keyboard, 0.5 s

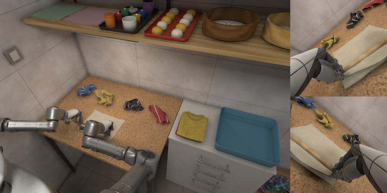R -296 955 660, 0 100 -1, 36 1 93, 0, tips 17 42 135, 26 54 136, 7 51 135, -11 47 60. L -505 957 754, 0 100 -1, -46 -1 -89, 0, tips 18 -46 135, 27 -59 137, 7 -52 133, -11 -47 60. Base. Camera 1806, -4 69 72, 100 5 0

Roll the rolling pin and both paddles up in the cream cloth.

R> d6 f2 w12 L> d5 f1 w13
